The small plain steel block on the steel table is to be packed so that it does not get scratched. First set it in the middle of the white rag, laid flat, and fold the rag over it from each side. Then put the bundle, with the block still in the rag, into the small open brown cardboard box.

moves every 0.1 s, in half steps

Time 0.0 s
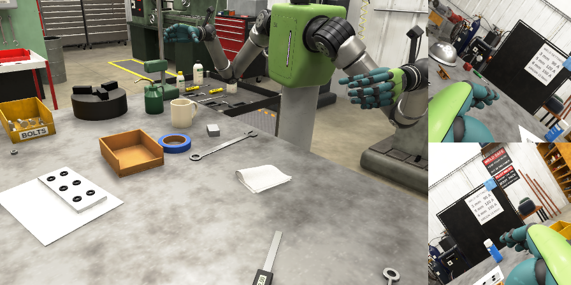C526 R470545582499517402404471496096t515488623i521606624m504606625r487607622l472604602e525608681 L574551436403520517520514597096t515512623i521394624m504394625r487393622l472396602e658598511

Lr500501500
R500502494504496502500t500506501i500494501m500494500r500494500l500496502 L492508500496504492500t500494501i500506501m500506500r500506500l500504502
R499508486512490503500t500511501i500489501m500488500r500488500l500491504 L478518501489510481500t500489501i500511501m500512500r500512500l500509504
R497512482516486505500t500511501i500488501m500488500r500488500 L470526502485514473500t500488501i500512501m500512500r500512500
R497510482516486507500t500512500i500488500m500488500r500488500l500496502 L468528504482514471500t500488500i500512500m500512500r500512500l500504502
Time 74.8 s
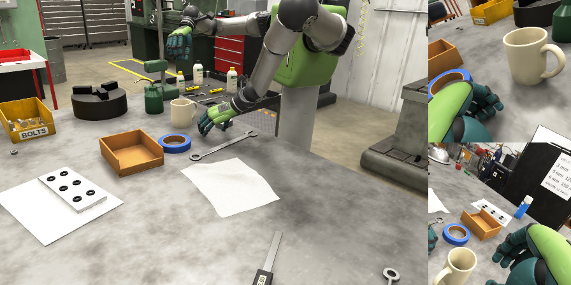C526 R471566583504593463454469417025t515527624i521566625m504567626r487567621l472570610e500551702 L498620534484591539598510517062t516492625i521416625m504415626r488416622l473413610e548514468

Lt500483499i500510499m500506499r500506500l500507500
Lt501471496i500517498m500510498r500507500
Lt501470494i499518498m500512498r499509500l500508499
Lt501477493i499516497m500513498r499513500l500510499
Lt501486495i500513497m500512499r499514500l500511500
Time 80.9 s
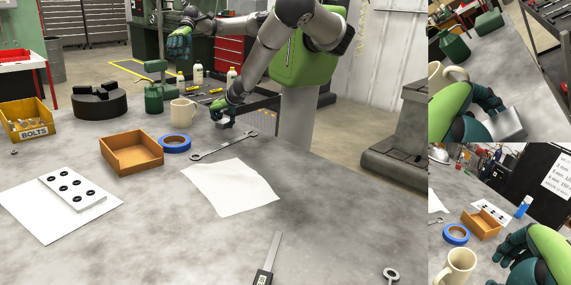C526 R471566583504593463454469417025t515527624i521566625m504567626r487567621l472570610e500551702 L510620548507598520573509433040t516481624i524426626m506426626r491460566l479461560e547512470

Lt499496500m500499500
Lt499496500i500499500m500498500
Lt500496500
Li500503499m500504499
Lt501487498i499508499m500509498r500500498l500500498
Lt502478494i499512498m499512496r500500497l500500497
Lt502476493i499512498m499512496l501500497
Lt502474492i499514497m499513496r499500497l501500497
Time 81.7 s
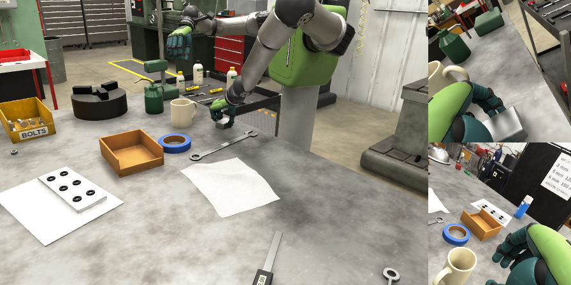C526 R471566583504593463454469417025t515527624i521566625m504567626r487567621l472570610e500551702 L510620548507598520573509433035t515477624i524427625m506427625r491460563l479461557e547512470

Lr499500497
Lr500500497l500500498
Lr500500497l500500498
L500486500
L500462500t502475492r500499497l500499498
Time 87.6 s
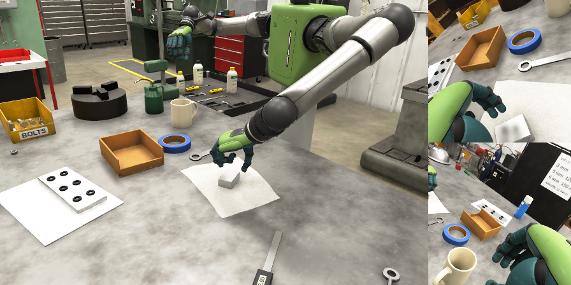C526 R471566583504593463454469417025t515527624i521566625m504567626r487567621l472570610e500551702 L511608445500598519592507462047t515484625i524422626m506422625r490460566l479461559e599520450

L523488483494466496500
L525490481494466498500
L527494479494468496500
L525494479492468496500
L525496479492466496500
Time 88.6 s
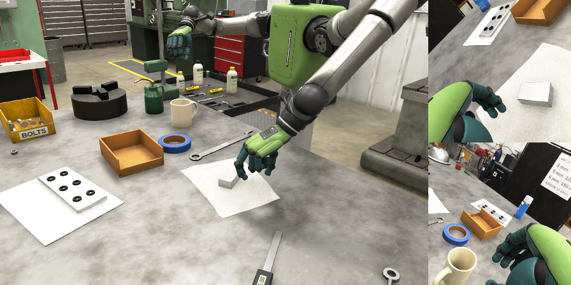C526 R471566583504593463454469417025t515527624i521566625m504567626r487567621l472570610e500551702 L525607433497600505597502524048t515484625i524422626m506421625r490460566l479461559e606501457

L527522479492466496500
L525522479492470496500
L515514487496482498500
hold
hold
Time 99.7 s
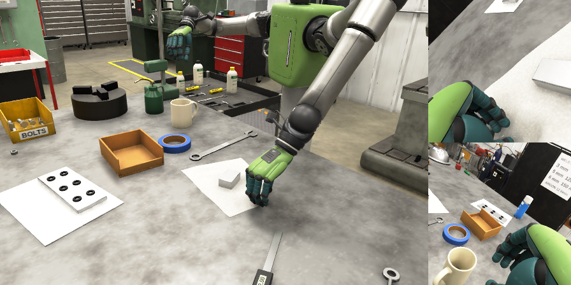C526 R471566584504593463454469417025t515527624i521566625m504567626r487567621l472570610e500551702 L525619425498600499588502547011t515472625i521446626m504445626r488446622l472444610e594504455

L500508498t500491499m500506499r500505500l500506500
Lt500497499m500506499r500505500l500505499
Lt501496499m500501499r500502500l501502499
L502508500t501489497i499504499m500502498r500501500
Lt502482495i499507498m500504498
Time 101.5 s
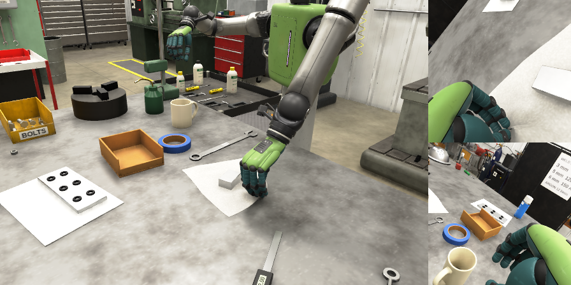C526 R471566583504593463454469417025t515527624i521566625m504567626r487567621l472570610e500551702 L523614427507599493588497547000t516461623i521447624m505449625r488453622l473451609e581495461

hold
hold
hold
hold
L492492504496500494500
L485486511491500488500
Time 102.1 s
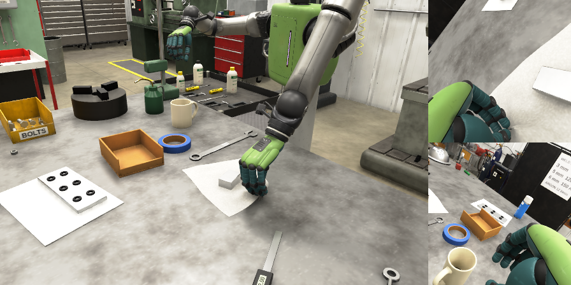C526 R471566583504593463454469417025t515527624i521566625m504567626r487567621l472570610e500551702 L522614427510599492588496547000t516461623i521447624m505449625r488453622l473451609e577493464

L477482515489500487500e432472546
L479482515489500487500e450480537
L479484511489500489500e475488521
L481490513491500490500e500496502
L485492513493500490500e506500498
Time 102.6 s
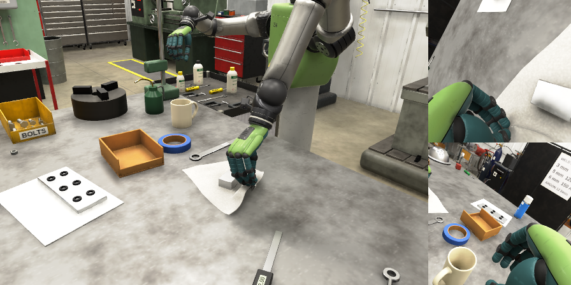C526 R471566583504593463454469417025t515527624i521566625m504567626r487567621l472570610e500551702 L517609430520596482587491548000t516461623i521447624m505449625r488453622l473451609e567488471

L487494513493500490500e498500502
L485492513493502490500e492498504
L485492513493502490500t501486495e492500504
L481492513491500488500e490504503
L467494524487500481500e478514501
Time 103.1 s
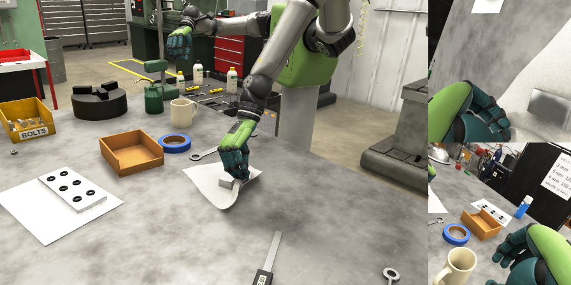C526 R471566583504593463454469417025t515527624i521566625m504567626r487567621l472570610e500551702 L513607434529592476586486549000t516461623i521447624m505449625r488453622l473451609e565488472

L456498532481500473500e464526500
L450504537478500469500e454542496
L454510534478500471500e452554493
L458518532481500473500e453564490
L461524528483500479500e455566490
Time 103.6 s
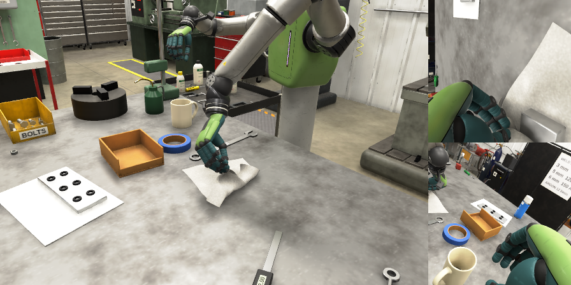C526 R471566583504593463454469417025t515527624i521566625m504567626r487567621l472570610e500551702 L502608442552576460581473553000t516461623i521446625m504449625r488453622l473451609e554501471

L469530522491500488500e466558494
L477530515e478542495
L488518509e490522497
hold
hold
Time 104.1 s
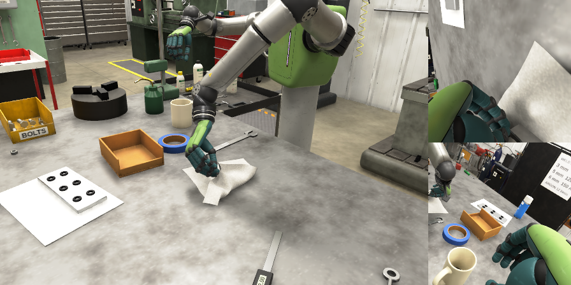C526 R471566583504593463454469417025t515527624i521566625m504567626r487567621l472570610e500551702 L497614446556571457579471554000t517458622i521449624m504449625r488453622l473451609e548510470

hold
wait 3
Lt500493497i499503499m500503498r499497500l499497501
Lt499505500i500492501m499492500r500492500l498490502
Lt498518502i501483502m500481501r499482501l499480501
Lt498522502i500480501m500484499r500479501l500479500
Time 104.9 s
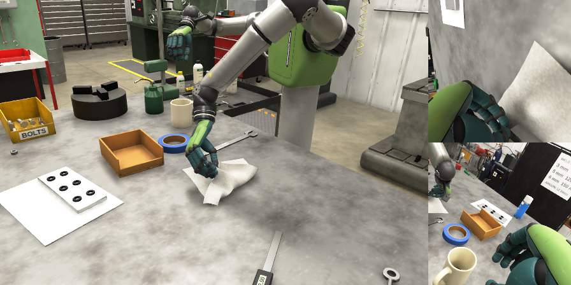C526 R471566583504593463454469417025t515527624i521566625m504567626r487567621l472570610e500551702 L497614446555572457579471554008t516464623i521440625m504440626r487444622l471440611e549510470

Lm500486500r501486499l501486499
Lr501491499l501492499
Lm500496500r500495499
hold
hold
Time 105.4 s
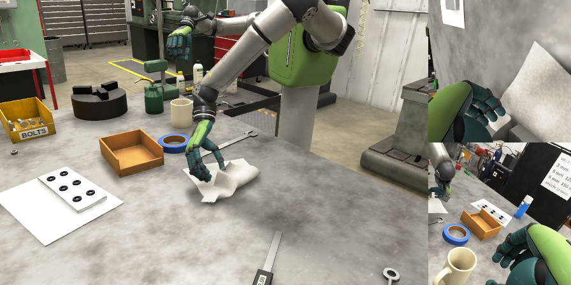C526 R471566583504593463454469417025t515527624i521566625m504567626r487567621l472570610e500551702 L497614446555572457579471554038t515480624i521427625m504426625r487426621l472424609e549510470

hold
hold
L485480511t500503500i500496500m500496500r500496500l500496500e500498502
L469460520500502500500t500509500i500491500m500491500r500491500l500491500e504496500
L473458513506510504500t500513500i500487500m500487500r500487500l500488500e527496483
L486468501514520507500e548494469
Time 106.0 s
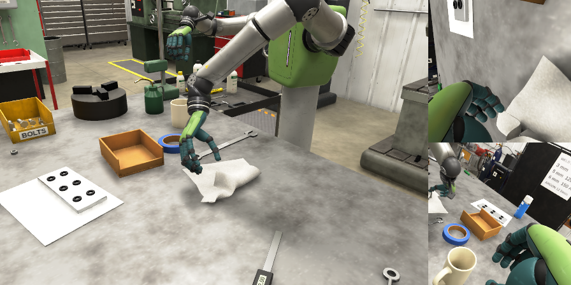C526 R471566584504593463454469417025t515527624i521566625m504567626r487567621l472570610e500551702 L492607449553573457581471551055t515488624i521418625m504417625r487417622l472414610e551509468

L496474492520526509500
L497476490522528509500l501499500
L499478488523528511500
L499480486523528511500
L501482484523528511500
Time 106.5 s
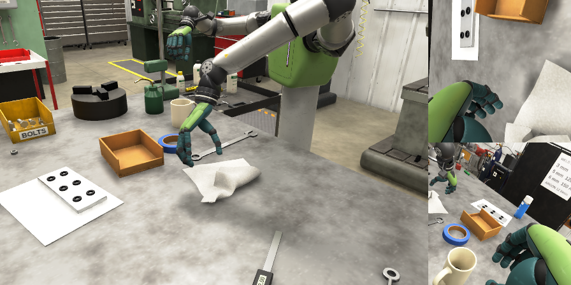C526 R471566583504593463454469417025t515527624i521566625m504567626r487567621l472570610e500551702 L491601446536585461593471522066t515494624i521413625m504413625r487412621l473412609e568508459

L503486480523530511500
L509492476523530511500
L511496473523528511500
L513500471523528511500
L514504467523530511500
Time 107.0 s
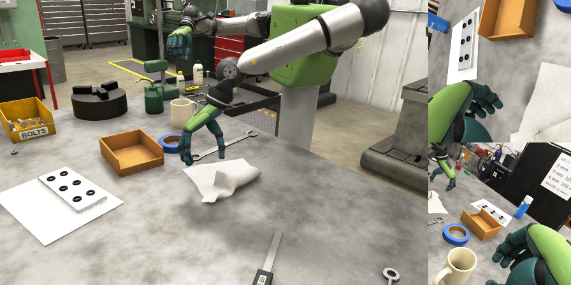C526 R471566583504593463454469417025t515527624i521566625m504567626r487567621l472570610e500551702 L492600440518595473597479490066t515494624i521413625m504413625r487412621l473412609e585517452

L516508467522530509500e535540486
L516506467522530509500e522530491
L514506467523528511500e510526493
L514506467523528511500e500524496
L512506467523530511500e488524497
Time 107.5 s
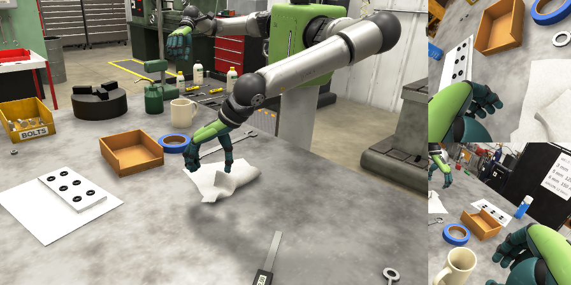C526 R471566583504593463454469417025t515527624i521566625m504567626r487567621l472570610e500551702 L496602432504600491592493461066t515494624i521413625m504413625r487412621l473412609e591525449

L513506471521528511500e476516499
L507504482512518507500e478506501
hold
hold
hold
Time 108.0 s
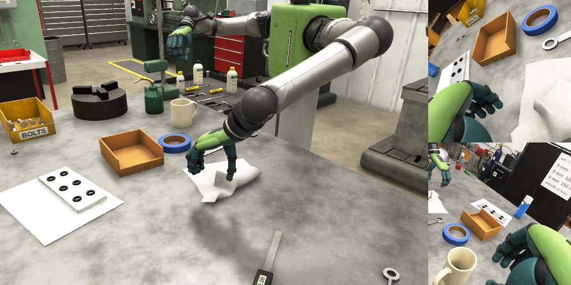C526 R471566583504593463454469417025t515527624i521566625m504567626r487567621l472570610e500551702 L497603428498600501586502449066t515494624i521413625m504413625r487412621l473412609e587527449

hold
L500498498
L504494494
L509490489498498500500
L517488481498496500500
L523484475496496500500
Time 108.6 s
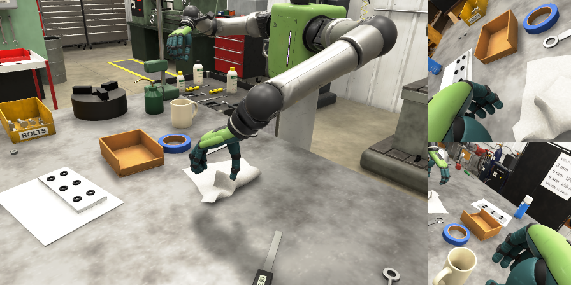C526 R471566583504593463454469417025t515527624i521566625m504567626r487567621l472570610e500551702 L500600425498600499587501450066t515494624i521413625m504413625r487412621l473412609e589527449

L527480471496494500500
L532476468496494500500e526488501
L538476462496494498500e528486501
L542474460494492498500e534492500
L546476460494490500500e540496500
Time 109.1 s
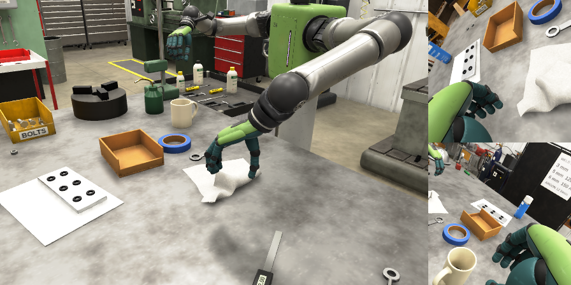C526 R471566583504593463454469417025t515527624i521566625m504567626r487567621l472570610e500551702 L510593415499600494590499456066t515494624i521413625m504413625r487412621l473412609e597525449

L552476459496490500500e544500502
L556480461498490500500e544504502
L556486463498490500500e544508502
L556490467498490500500e544514502
L557498471500490498500e542518504
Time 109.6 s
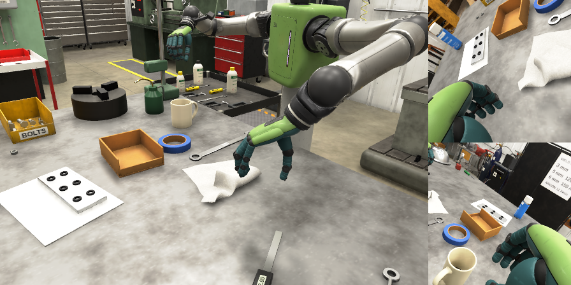C526 R471566583504593463454469417025t515527624i521566625m504567626r487567621l472570610e500551702 L525589405499600492594499465066t515494624i521413625m504413625r487412621l473412609e610527449

L555504477502490500500e540524504
L549510483504492500500
L542516490504494500500
L534524494504494500500e526540503
L524528501506496500500e518540503
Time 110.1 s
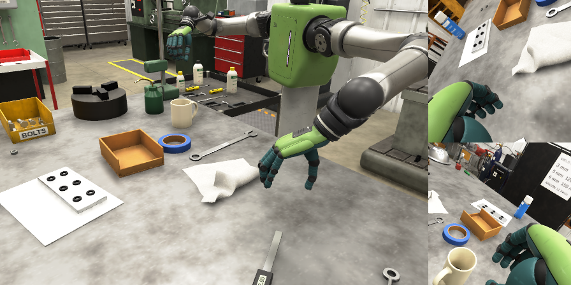C526 R471566583504593463454469417025t515527624i521566625m504567626r487567621l472570610e500551702 L537593401499600496596500472066t515494624i521413625m504413625r487412621l473412609e620536450

L512528507508498500500e510544503
L503534514508498500500e506548502
L489532519508502502500
L477532525508504502500
L467528528506506500500
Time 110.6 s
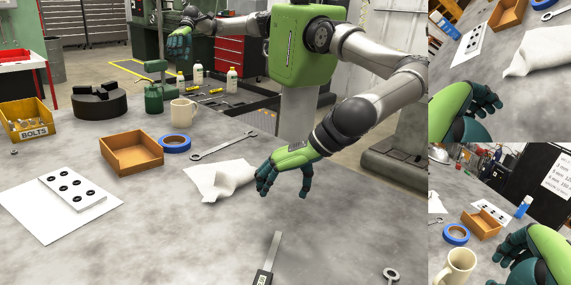C526 R471566583504593463454469417025t515527624i521566625m504567626r487567621l472570610e500551702 L535602406498600503596503472066t515494624i521413625m504413625r487412621l473412609e620549451

L462524530504506500500
L454518532504508502500e470534500
L450512535504510502500e464530500
L444506535502510500500e460528500
L442502537500510500500e456526500
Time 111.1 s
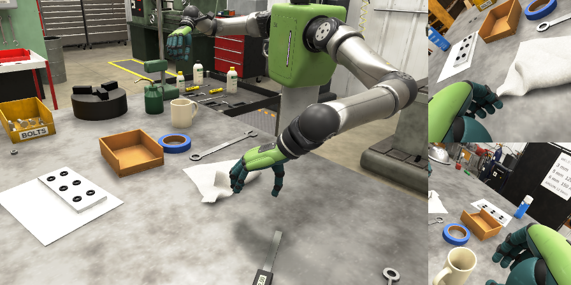C526 R471566583504593463454469417025t515527624i521566625m504567626r487567621l472570610e500551702 L522606415499600506593504464066t515494624i521413625m504413625r487412621l473412609e611560451

L442496535500512500500e458520500
L444492533498512502500e456514500
L446488531498510502500e458510500
L450486531496510500500e460506500
L453484526496510500500e462504500
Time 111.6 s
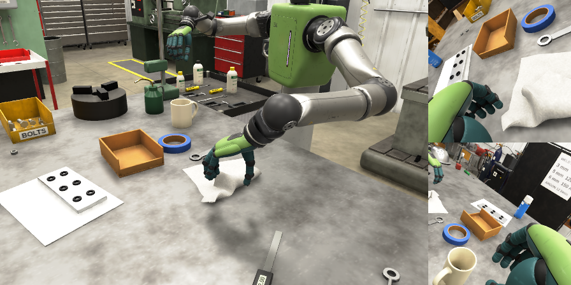C526 R471566583504593463454469417025t515527624i521566625m504567626r487567621l472570610e500551702 L507603424499600504589503454066t515494624i521413625m504413625r487412621l473412609e599563451

L457482524496508500500e466502502
L465482520496506500500e472500501
L469484518496506500500e476498501
L477488513
L483492511498504500500
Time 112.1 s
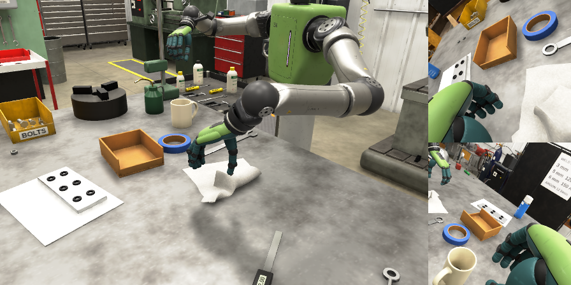C526 R471566583504593463454469417025t515527624i521566625m504567626r487567621l472570610e500551702 L499599428499600502587502450066t515494624i521413625m504413625r487412621l473412609e591563451

L490494507
L494496502
hold
hold
hold
L502526500t500497500i500501500r500503500l500502500
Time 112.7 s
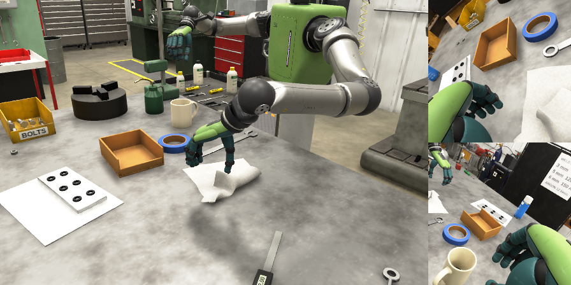C526 R471566583504593463454469417025t515527624i521566625m504567626r487567621l472570610e500551702 L498599429499600501586502449066t515494624i521413625m504413625r487412621l473412609e590563452

L502552500t501489500i500505500m500502500
L502564500500500502500t500498500i500503500l499499499
L502562500t500493500i500504500m500503500l499497499
L502558500t500504500i500499500
L502554500t500503500i500499500
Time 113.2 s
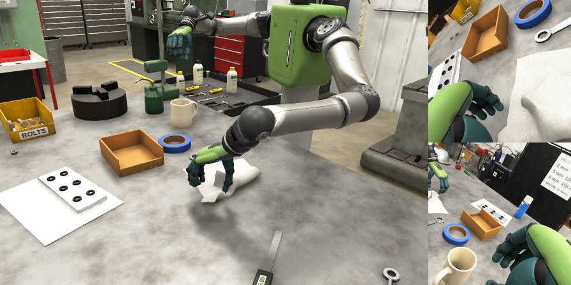C526 R471566583504593463454469417025t515527624i521566625m504567626r487567621l472570610e500551702 L498614429498600501586502449055t515487624i521417625m504415625r487415621l473416611e591569453

L500542500
L500530500
L500514500498500500500
hold
hold
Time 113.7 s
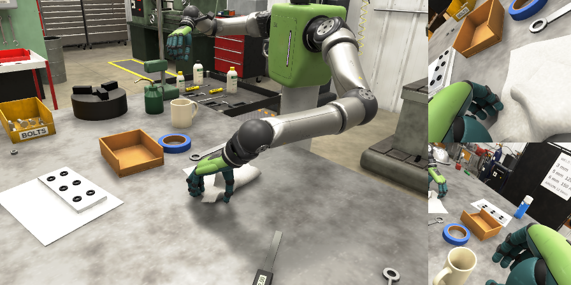C526 R471566584504593463454469417025t515527624i521566625m504567626r487567621l472570610e500551702 L498620429498600500586502449059t515490624i521416625m504416625r487415621l473416611e590571454

Lt500496500i500503500m500503500r500503500l499496499
Lt500494500i500505500m500505500r500505500l499498499
Li500505500m500505500r500505500l499498499
L500506500t500494500i500505500m500505500r500505500l499498499
Li500505500m500505500r500505500l499497498
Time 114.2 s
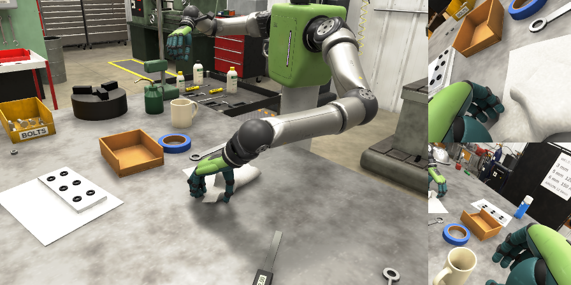C526 R471566584504593463454469417025t515527624i521566625m504567626r487567621l472570610e500551702 L498620429498600500586501449052t515489624i521421625m504421625r487421621l473417611e590571454

Li500505500m500505500r500505500l499497498
Lt500495500i500505500m500505500r500505500l499492498
Lt500494500i500505500m500505500r500505500
Li500505500m500505500r500505500
Li500505500m500505500r500505500
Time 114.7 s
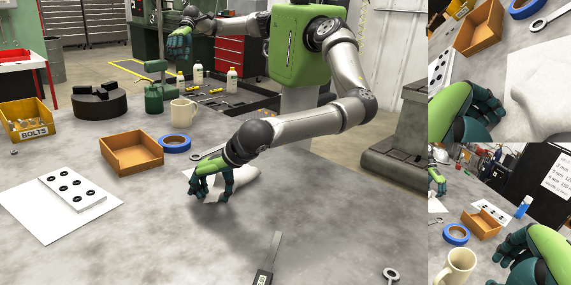C526 R471566584504593463454469417025t515527624i521566625m504567626r487567621l472570610e500551702 L498620429498600500586501449042t515486624i521428625m504430625r487429621l472410609e590571454

Lt500494500i500505500m500505500r500505500
Li500505500m500505500r500505500
Li500505500m500505500r500505500
Lt500494500i500505500m500505500r500505500
Li500506500m500505500r500505500
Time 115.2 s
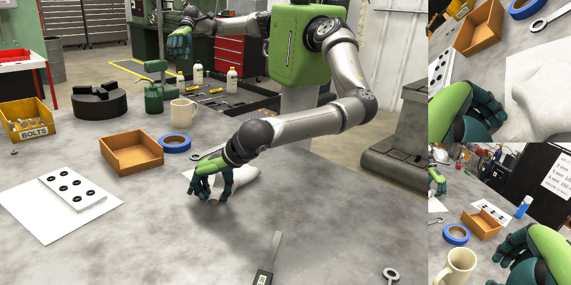C526 R471566584504593463454469417025t515527624i521566625m504567626r487567621l472570610e500551702 L498620429498600500586502449032t515483624i521435626m504438625r488437621l472410609e590571454

Lt500494500i500506500m500505500r500505500
Lt500494500i500506500m500505500r500505500
Lt500494500i500507500m500505500r500505500
Lt500493500i500507500m500505500r500505500
Lt500493500i500508499m500505500r500505500
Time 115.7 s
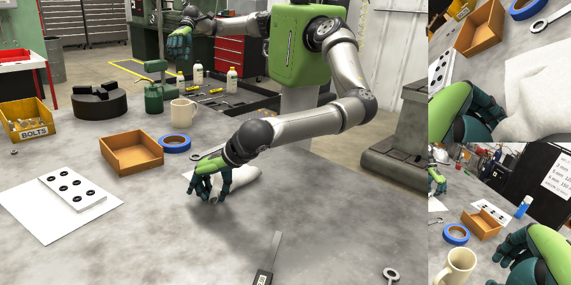C526 R471566584504593463454469417025t515527624i521566625m504567626r487567621l472570610e500551702 L498620429498600500586502449018t515478625i521443627m504445625r488445622l472410609e590571454

Lt500493500i500509499m500505500r500505500
Lt500492499i500508498m500506499r500505500
Lt500492500m500505500r500505500
Lt500492499
Lt500492500
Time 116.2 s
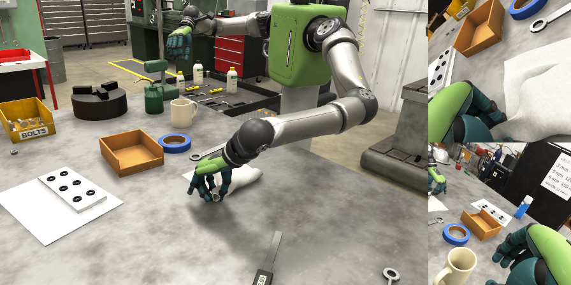C526 R471566584504593463454469417025t515527624i521566625m504567626r487567621l472570610e500551702 L498620428498600500586502449005t515472625i522452625m504452626r488452622l472410609e590571454

Lt500491499
Lt500491499
Lt500489499
Lt501490498i499501500m500503499
Lt502484495i499505498m500505497
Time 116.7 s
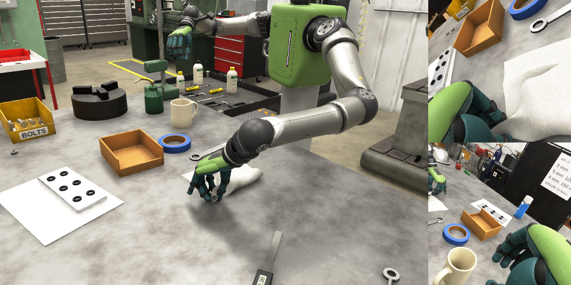C526 R471566584504593463454469417025t515527624i521566625m504567626r487567621l472570610e500551702 L498620428498600500586502449002t514468626i521450625m504452627r488453622l472410609e590571454

Lt502477492i498510496m501506496l501501500
Li499510496m501506496
hold
Ll500501500
Ll500502501
hold
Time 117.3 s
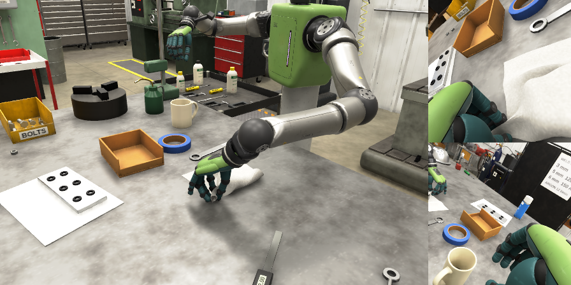C526 R471566584504593463454469417025t515527624i521566625m504567626r487567621l472570610e500551702 L498620428498600500586502449000t514467625i522452625m503451626r488453622l473411609e590571454

Ll500501500
L502506502498500500500l500499500
L507496510488500507500l500498499e540486492
L513486519477500515500
L517476527469500520500
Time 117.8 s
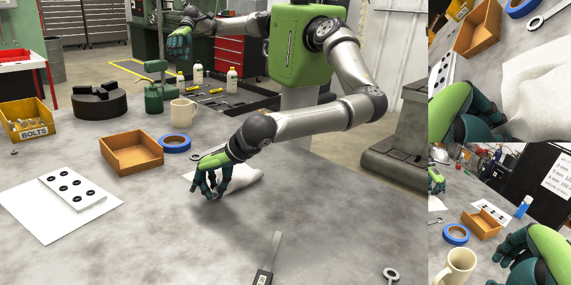C526 R471566583504593463454469417025t515527624i521566625m504567626r487567621l472570610e500551702 L499619430493599491586501449000t515467625i522452625m503451626r488453622l472413610e598568453

L518476529469500520500
L518480529469500520500
L518484529469500520500t502478492
L520486531469500518500
L520488529469500518500
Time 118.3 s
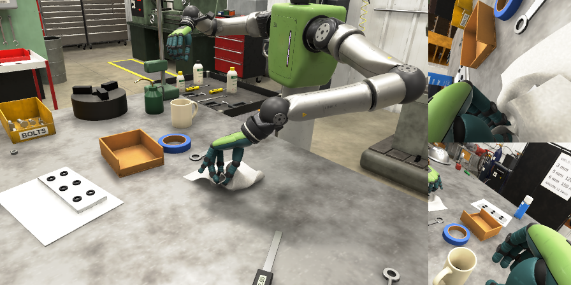C526 R471566583504593463454469417025t515527624i521566625m504567626r487567621l472570610e500551702 L503613437476589461586500448000t515466625i522451625m503451626r488453622l472414610e616553451

L515490523471500518500
L511492519473500517500
L509492516473500517500
L509492514475500515500
L509492512475500515500
